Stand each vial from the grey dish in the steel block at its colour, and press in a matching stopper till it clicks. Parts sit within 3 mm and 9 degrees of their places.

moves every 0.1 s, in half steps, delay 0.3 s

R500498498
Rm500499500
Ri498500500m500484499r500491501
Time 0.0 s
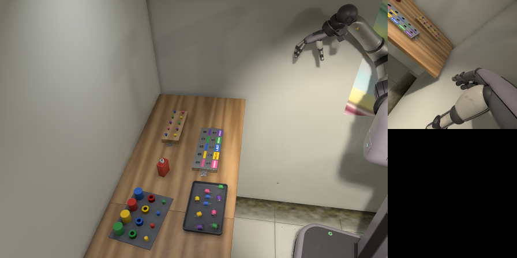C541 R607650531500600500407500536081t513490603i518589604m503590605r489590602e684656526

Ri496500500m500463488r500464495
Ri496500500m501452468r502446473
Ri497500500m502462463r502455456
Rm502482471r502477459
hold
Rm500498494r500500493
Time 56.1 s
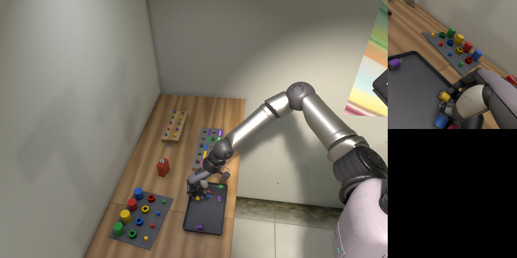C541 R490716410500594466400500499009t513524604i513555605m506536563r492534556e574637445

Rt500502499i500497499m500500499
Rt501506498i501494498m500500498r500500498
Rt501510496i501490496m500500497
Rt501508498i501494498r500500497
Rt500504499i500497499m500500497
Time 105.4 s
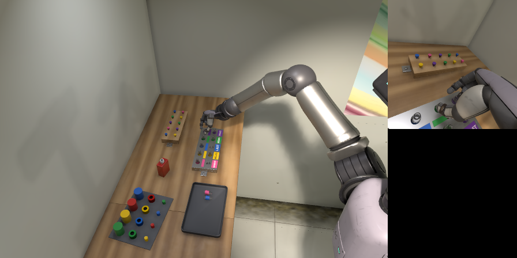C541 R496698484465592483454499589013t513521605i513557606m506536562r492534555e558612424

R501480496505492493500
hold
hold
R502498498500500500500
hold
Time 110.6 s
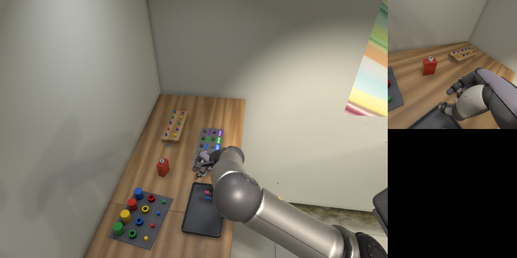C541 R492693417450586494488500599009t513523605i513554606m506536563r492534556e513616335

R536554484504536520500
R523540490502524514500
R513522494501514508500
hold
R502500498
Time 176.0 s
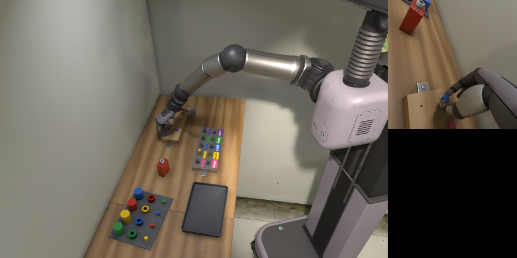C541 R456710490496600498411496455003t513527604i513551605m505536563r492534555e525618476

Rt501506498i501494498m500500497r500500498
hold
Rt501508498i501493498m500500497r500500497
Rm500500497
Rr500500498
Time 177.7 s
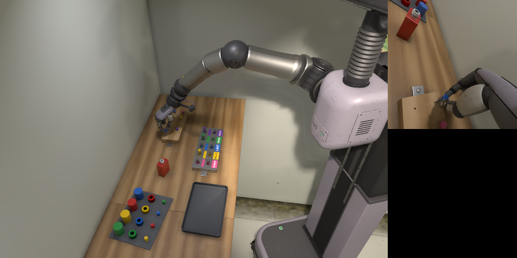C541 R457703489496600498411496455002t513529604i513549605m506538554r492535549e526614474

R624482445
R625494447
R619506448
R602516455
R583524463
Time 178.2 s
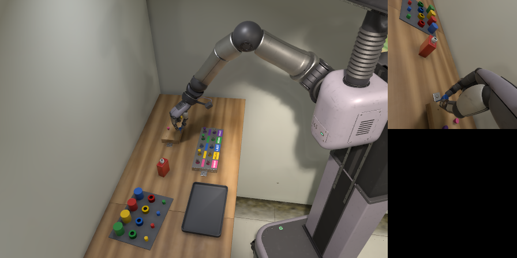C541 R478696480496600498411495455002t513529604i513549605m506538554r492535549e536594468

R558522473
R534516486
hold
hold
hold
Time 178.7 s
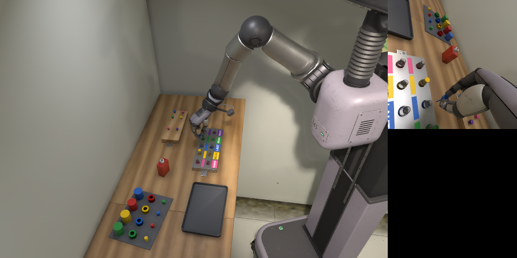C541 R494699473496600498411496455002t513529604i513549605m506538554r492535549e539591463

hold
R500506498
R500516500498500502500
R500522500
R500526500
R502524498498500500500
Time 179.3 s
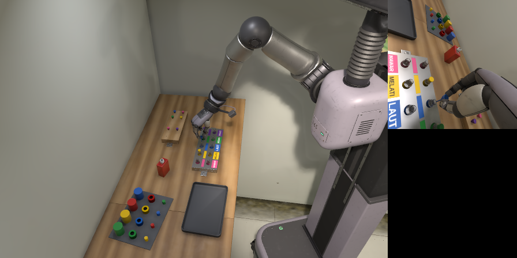C541 R494701473496600498411496455002t513529604i513549605m506538554r492535549e538592463

R502524498
R502520498
R502516498
hold
hold
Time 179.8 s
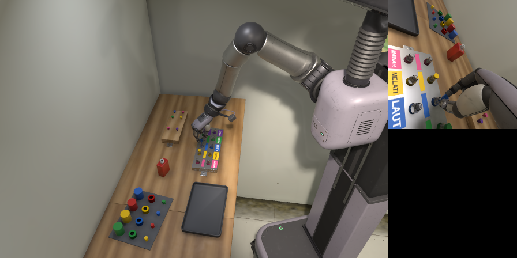C541 R494706473496600497411495455002t513529604i513549605m506538554r492535549e535596464

hold
hold
R502500498
R502504498
R502506498
R502506498
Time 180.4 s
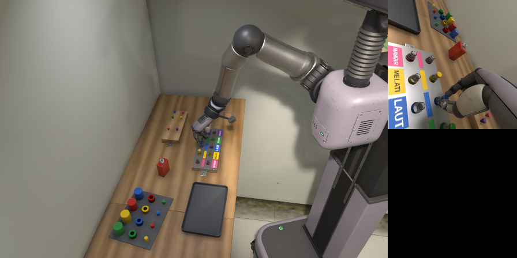C541 R494707473496600497411495455002t513529604i513549605m506538554r492535549e534597464

hold
hold
hold
Rt500503499i500496499
R502500500t500499500i500499500
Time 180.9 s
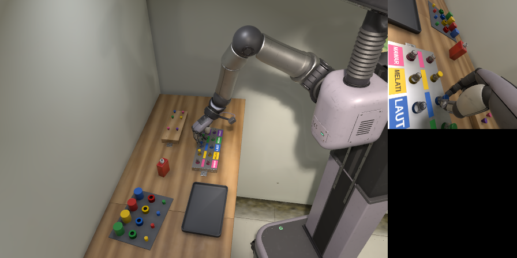C541 R494708473495600496411494455001t513529604i513549605m506538554r492535549e534598464

R502498500t500498500i500502500
Rt500497500i500503500
Rt500496500i499504500
R502492498t500495500i499506500m500500502r500499502
R502480498t500497500m500499504r500499504
R498466500t500498500m500500504r500499505
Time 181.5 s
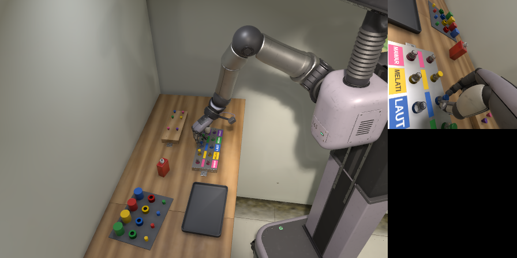C541 R494708473496600497411495455006t512526604i513552606m506538554r492535549e534598464

R486452513i500501500m500499505r500500504
R470446528m500500504r500500503
R446450548m500499503
R426460566502500500500m499500502
R412474579
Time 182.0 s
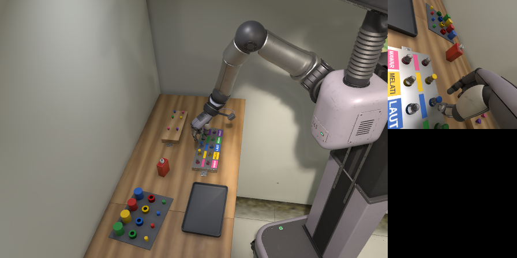C541 R492702474496600497411495455011t512523604i512556606m506536560r492534554e537593466

R407488584
R411502581
R420512573
R437524558
R455532543502500502500
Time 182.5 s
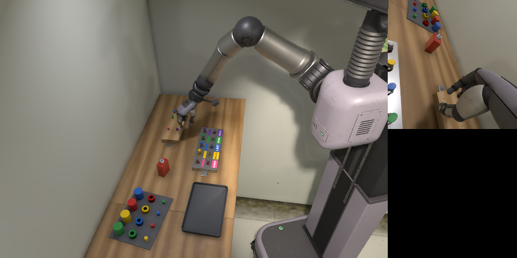C541 R475697490496600497411495454011t512523604i513556606m505536562r492534555e534597476

R476526523
hold
hold
hold
hold
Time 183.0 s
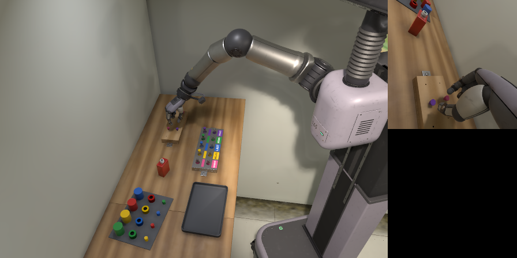C541 R466702498496600498411496454011t512523604i513556606m505536562r492534555e529607480

R509516496t500502500i500496499
R515532493t501506499i501492498m500500498r500500498
R515542493t500502500i500497499m501500500r499500500
R509538496t500499500i500502500m500500501r500500501
R506526497
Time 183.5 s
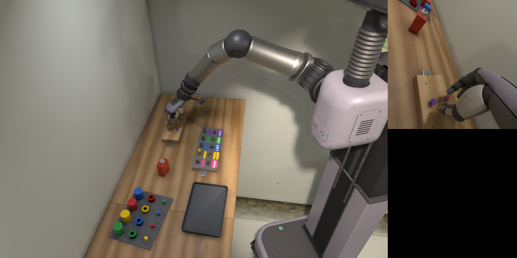C541 R467704498496600498411495454008t513524604i513553605m505536562r492534555e529608481

hold
hold
hold
hold
Rt500504500i500497500
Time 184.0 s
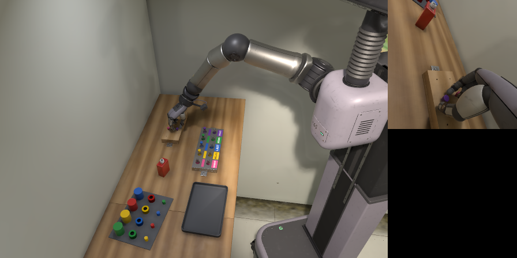C541 R468710498496600498411495454010t512523604i513555605m505536563r492534556e528611482

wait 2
Rt500503500i500497500
Rt500503500i500497500
Rt500503500i500497500
Rt500503500i500496500
Rt500502499i500497499m500500499r500500499
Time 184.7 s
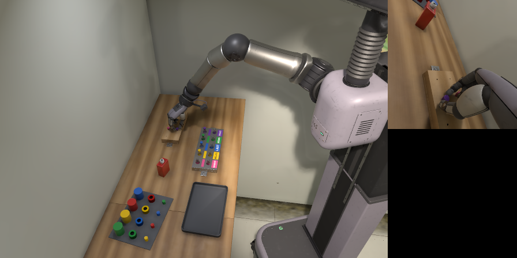C541 R468710498496600498411495454004t513528604i513552605m505536563r492534556e528611482

Rt501506498i501494498m500500497r500500497
hold
Rt501508498i501494498m500500497
Rm500500497r500500498
Rr500500498
Rm500500497r500500498
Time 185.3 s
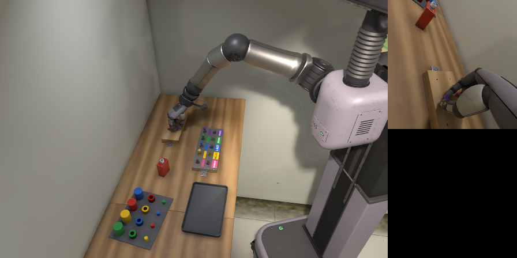C541 R468710498496600498411495454001t513530604i513549605m505537559r492534553e528611482

Rt500504499i500496499r500500498
Rt500503499i500497499r500501498
R502496500r500501499
R502488500
R502476500m500500501r500500501
R502462498
R506452497
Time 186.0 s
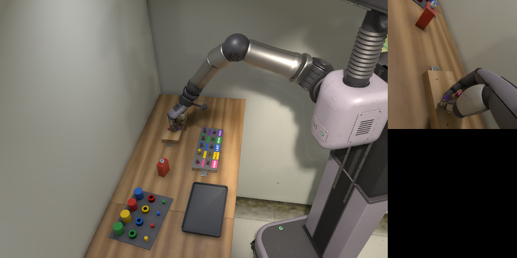C541 R468709498496600498411495454002t513529604i513550605m505537556r492535550e528611482

R524446496
R546442494
R579450490
R607460487
R627476484
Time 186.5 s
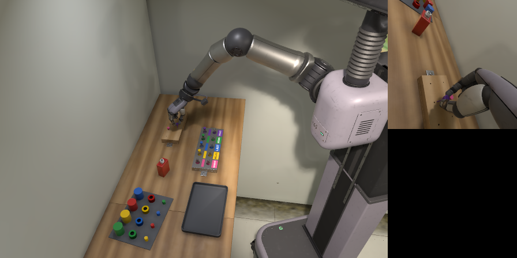C541 R471701497496600498411495454002t513529604i513550605m505537557r492535551e531604480

R633488482
R629500483
R617510485t501505499i501495499
R597518487500500498500t501506499m500500499r500500499
R576524491t500507498i501494498
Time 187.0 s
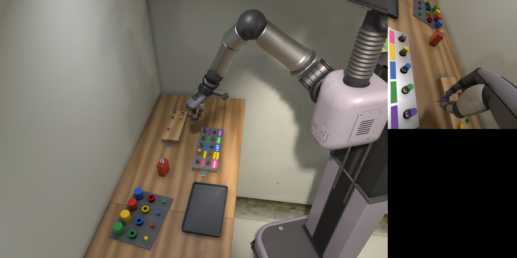C541 R494696495495600498411495455002t513529604i513550605m505537557r492535551e540590479

R546520494t500505498i500495498m500500498
Rt500503499i500496499m500500499
hold
Rm500500501r500500501
R502498498
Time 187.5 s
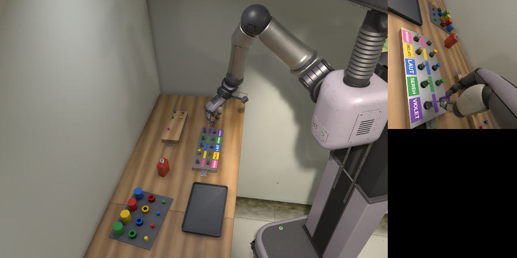C541 R508699493496600498411495455001t512530604i513550605m505537556r492535550e541589481

hold
R502502498
R502512498
R502520498500500502500
R502524500
R502526500
R502526498
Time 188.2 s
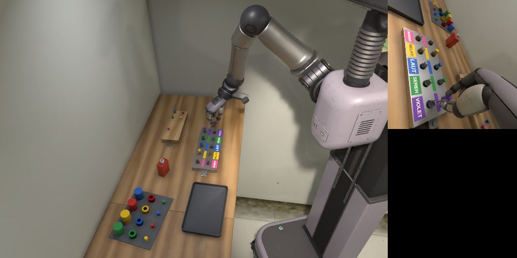C541 R509701493496600498411495455002t512529604i513550605m505537556r492535551e540590481

R502522498
R500518498
R500512498
hold
hold
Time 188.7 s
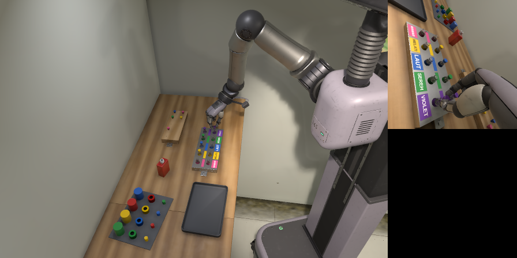C541 R509706493495600498411495455002t512529604i513550605m505537556r492535551e537594483

hold
hold
R502500500
R502504498
R502506498
R502506498
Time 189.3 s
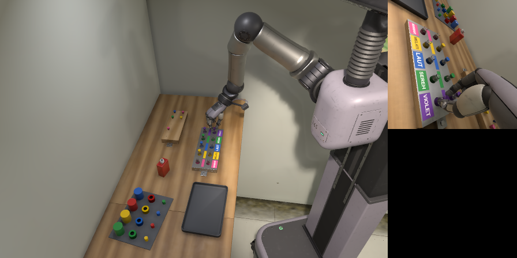C541 R508707493495600498411495455002t512529604i513550605m505537556r492535551e537595483

hold
hold
hold
Rt501504499
Rt500501500i500499500
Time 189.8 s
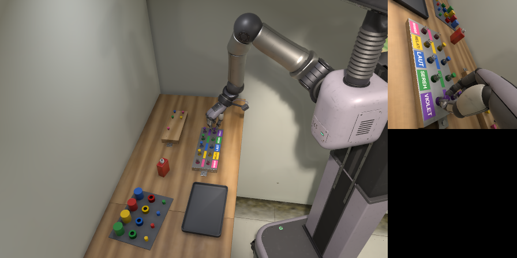C541 R508708493495600498411495455001t512529604i513550605m505537556r492535551e536596484

R500498498t500499500i500501500
Rt500497500i500502500
R500496498t500496500i500504500
R502492498t500495500i499505500
R502480500m500500502r500499502
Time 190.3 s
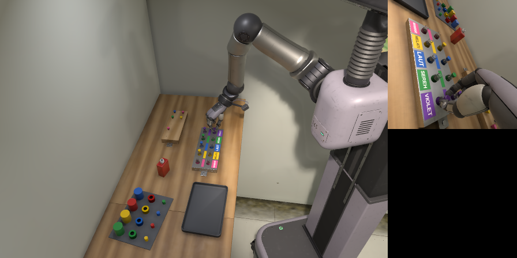C541 R508708493495600498411495455003t512528604i513551605m505537557r492535551e536596483

R498466500500498500500m500500504r500499503
R480452502500494500500m500500504r500499504
R454446504500490500500i500501500m500499503
R422450508500488500500m500500502
R397458512500486500500m500500502r500500501
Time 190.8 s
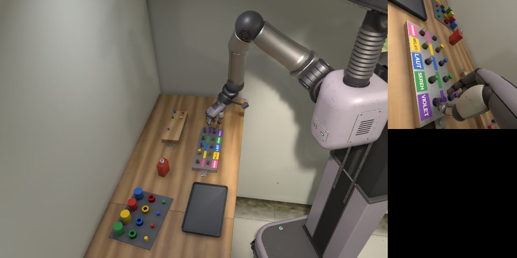C541 R508704493495600498412495454010t512523604i512556605m505537560r492534553e538593482

R378468513500484500500
R371476515500482500500
R366484514500482500500
R368492513502482500500
R375502514500484500500
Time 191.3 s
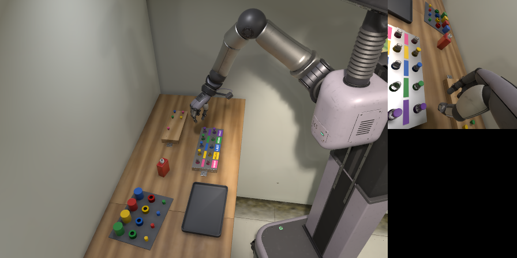C541 R488696496496600497417495445011t512523604i513556606m505536562r492534555e537594481

R386512512500486500500
R410522510500488502500
R436528507500490502500
R464522504
R484512501500496502500
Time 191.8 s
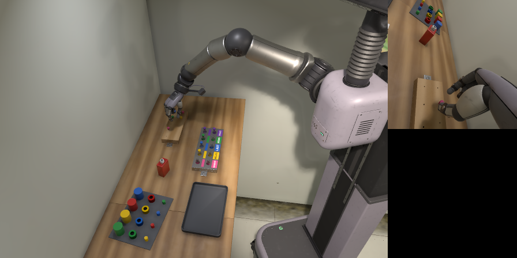C541 R463697499497600497424496436011t512523604i513556606m505536562r492534555e528611482

hold
hold
hold
hold
R502512498t500501500i500498500
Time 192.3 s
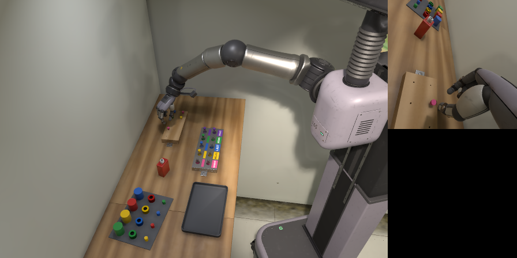C541 R458700499497600497426495433011t512523604i513556606m505536562r492534555e526618484

R502526498
R502538498
R502542500
R502538500
R502530498
R502518498
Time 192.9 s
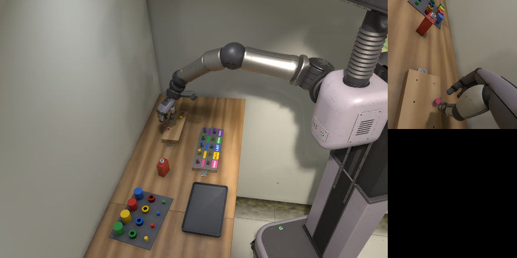C541 R458705499497600497426495433009t512524604i513555606m505536562r492534555e526621484

hold
hold
hold
hold
Rt500504500i500494500
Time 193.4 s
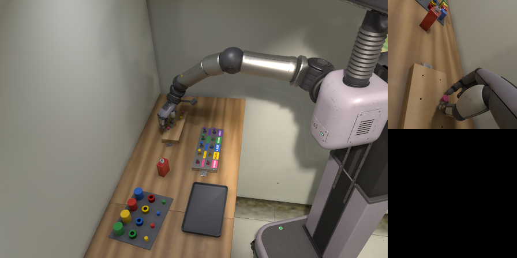C541 R458710499497600497426495433009t512524604i513555606m505536562r492534555e525625485

hold
Ri501494500
Rt500504500i501493500
Rt501502500
Rt501504499i501495498m500500499
Rt501507497i501492496m500500497r500500498
hold
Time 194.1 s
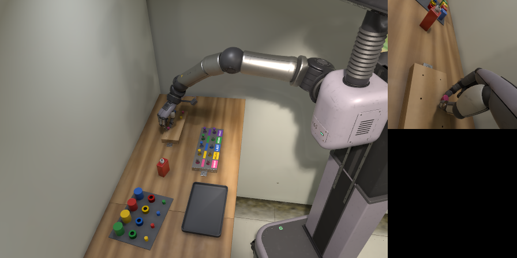C541 R458710499497600497426495433003t512527605i513549607m505536562r492534555e525625485

Rt500510497i501491497m500500497r500500497
Rm500500497
Rt501509498r500500498
Rm500500497r500500498
hold
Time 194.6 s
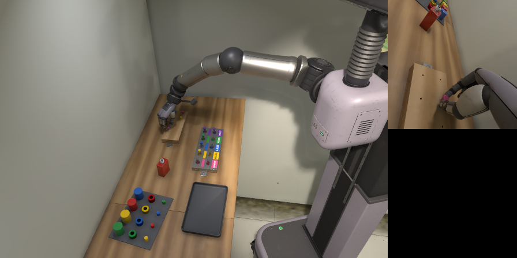C541 R458710499497600497426495433001t512528604i513548606m505537559r492534553e525625485

Rm500500497r500500498
R502496500
R502488500
R502476500m500501499r500501499
R502462498
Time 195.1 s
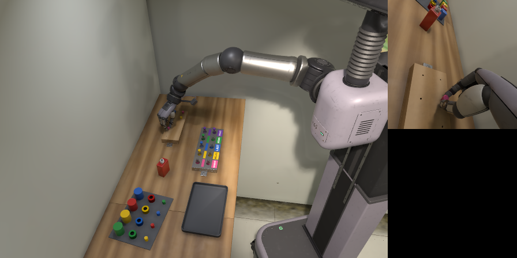C541 R458710499497600497426495433001t512528604i513548606m505537555r492534550e525625485

R503452495
R516444477
R532444452r499501499
R553452421
R569462398e532402441
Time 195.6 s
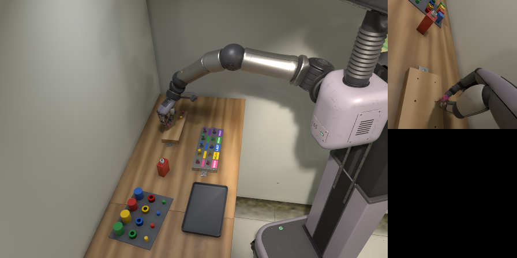C541 R458703499497600497426495433002t512528604i513547606m505538554r492535549e526619483

R581474382e538408440
R584484377
R585492375
R586500377
R583506382
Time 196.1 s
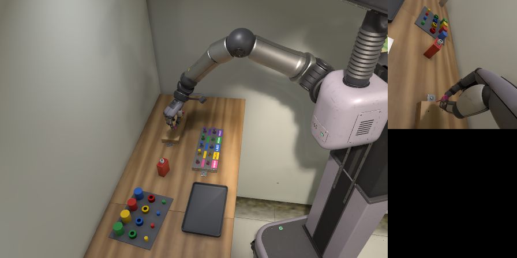C541 R471696479496600497426495433002t512528604i513547606m505538554r491536548e532601472

R578512391
R565520407
R552522428
R532518454
hold
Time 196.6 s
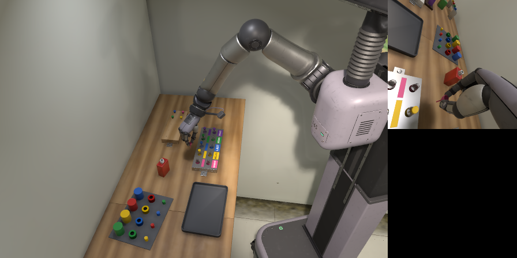C541 R486697456496600497426495433002t512528604i513547606m505538554r491536548e539592460

hold
hold
hold
R500508498
R499516496
R499524496
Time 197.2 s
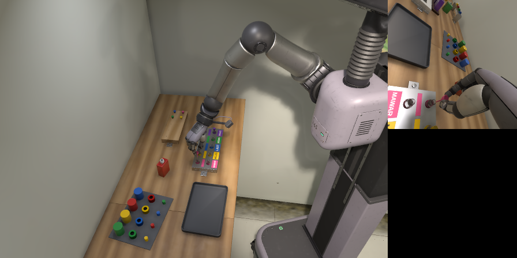C541 R490700451497600497426495433002t512528604i513547606m505538554r491536548e539592457

R499526496
R500526498
R502524500
R502520500
R502514500
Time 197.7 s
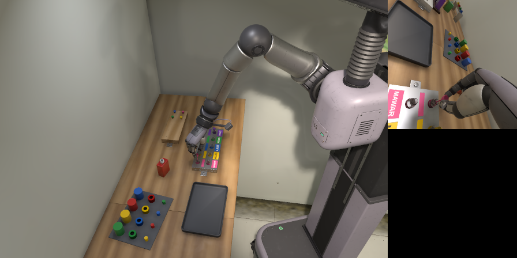C541 R490704450497600497426495433002t512528604i513547606m505538554r491536548e537596456

R502508498
hold
hold
hold
R502500500
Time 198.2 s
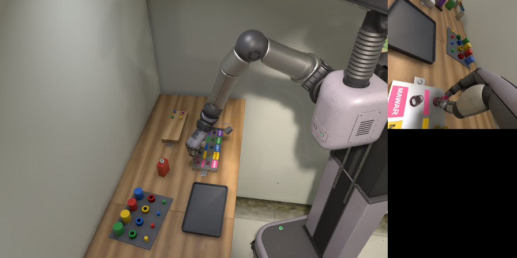C541 R490707450497600497426495433002t512528604i513547606m505538554r491536548e535598456

R502504500
R500506500
R500506498
hold
hold
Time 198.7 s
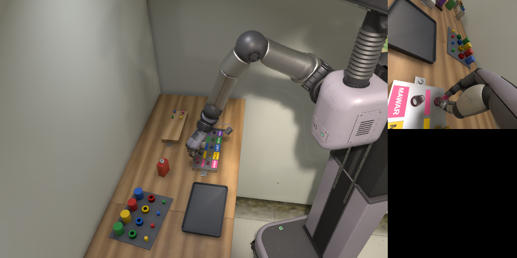C541 R490708450497600497426495433002t512528604i513547606m505538554r491536548e535599456

hold
Rt501504499i501495499
R502500500t500501500i500500501
Rt500498500i500502500
Rt500497500i500503499
R502498498t500496500i499503499
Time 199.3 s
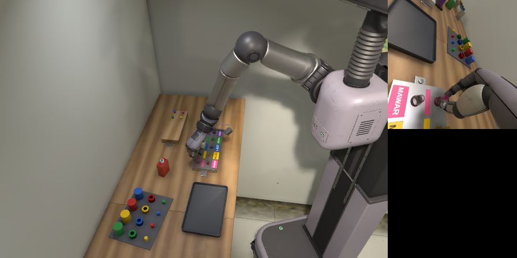C541 R489708450496600497426495433002t512528604i513548606m505538554r491536548e535599456

R502492498t500494500i499509499m500500502r500499502
R502478498t500496500i499507500m500499504r500499504
R501462504t501499500m500500504r500499505
R495450527i500501500m500499505r501499505
R486448557m500500504
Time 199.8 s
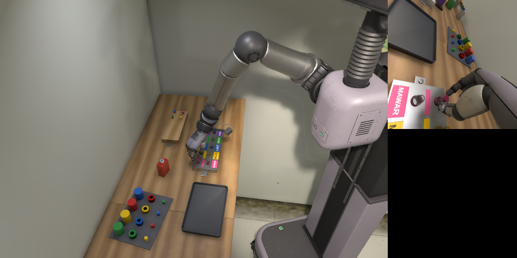C541 R489707450497600497426495433012t512522604i513555605m505537556r491535550e535598456

R476454592m500499503
R468462617m500500502r500500501
R465472632m500500502
R466478638
R466484640
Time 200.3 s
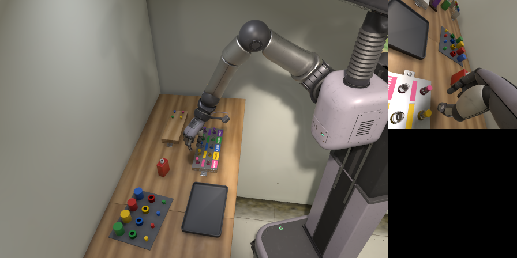C541 R486698462496600497426495433011t513523604i513556605m506536561r492534555e537593464

R464488640
R464494640
R464498640
R467506634
R469512623
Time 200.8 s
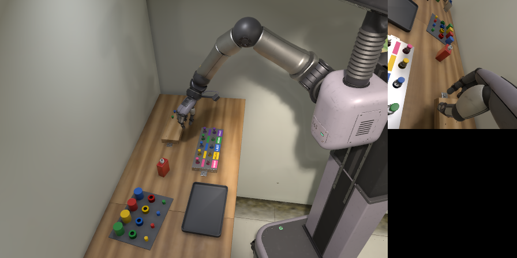C541 R479695491497600496426495433011t513523604i513556605m506537562r492534555e534598479

R475522600
R483528574
R491524542
hold
hold
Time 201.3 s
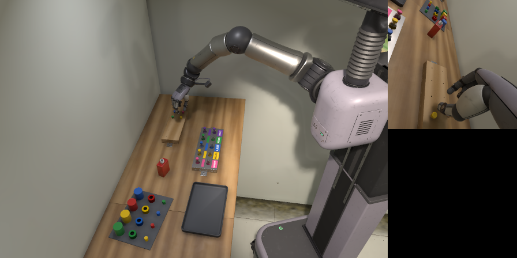C541 R472698515497600497426496433011t513523604i513556605m506537562r492534555e531611492

R502498500
hold
hold
R500512498t500503499i500497499
R500526498t500507498i501493498m500500498r500500498
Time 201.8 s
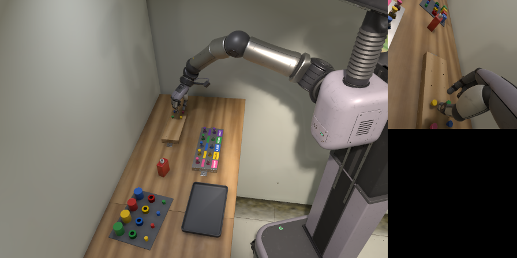C541 R472700517497600497426495433011t513523604i513556605m506537562r492534555e530614493

R500540498t500502500i500498500m499500500r500500501
R500542498t500504499i501496499m500500498r500500499
R500538498t500503500i500497500m500500497r500500498
R502528500t500497501i500502501m500500501r500500501
R502516500i499504501
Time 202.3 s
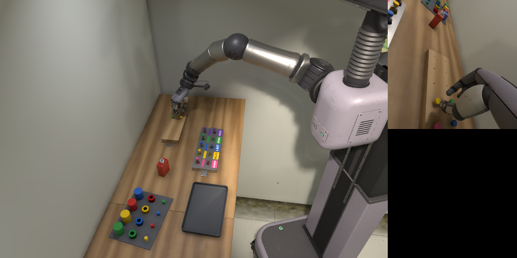C541 R472706517497600497426495433005t513527604i513553605m505536562r492534555e529618494

Rm500500502
Rm500500501
hold
R502498498
hold
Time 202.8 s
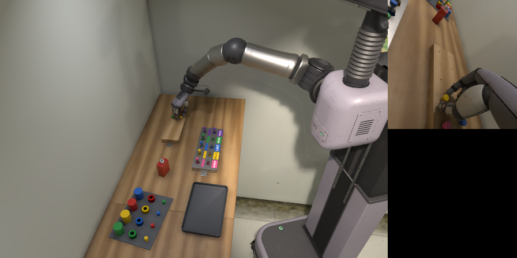C541 R472710517497600497426495433009t513524605i513555605m505536562r492534556e529621495

Rt500506500i500496500
hold
Ri501495500
Rt500505500i501495500
Rt500503500
Rt500504499i500496499r500500499
Rt501507497i501494497m500500497r500500497
hold
